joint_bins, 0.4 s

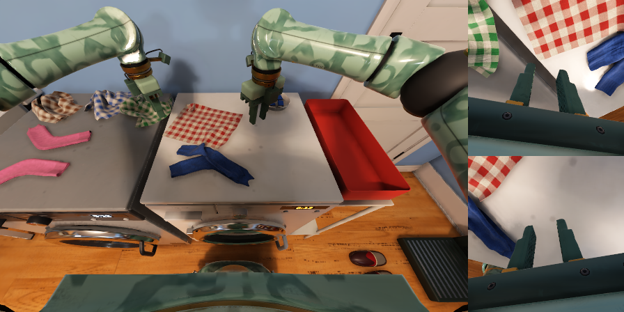R joints 104 19 -90 81 129 -111 63, 552 -74 967, 0 1 -100, 57 -82 -1, 30. L joints 103 38 -90 76 129 -112 23, 592 251 961, -1 -1 -100, -78 -62 1, 30. Torso joints 270. Base. Head 0 54. Camera 168 0 1294, 58 0 -81, 0 -100 0

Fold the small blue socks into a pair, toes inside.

124 129 124 163 119 138 142 88 117 134 133 161 119 133 106 70 128 128 128 128 128 128
